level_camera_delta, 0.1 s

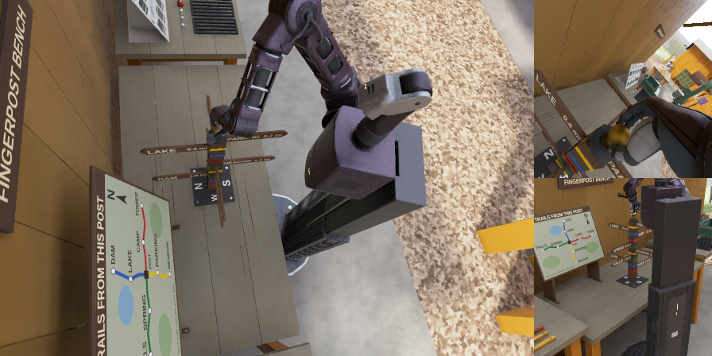R 15 792 463, 0 100 0, -42 0 91, 25, tips 13 20 104, 21 58 105, 5 58 105, -8 33 53, -18 33 48. Base. Camera 1303, 19 91 36, 98 -20 0

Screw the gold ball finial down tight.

R499499500500522500484t503531487i498484495m499484494r500500498l501501499 B500500500
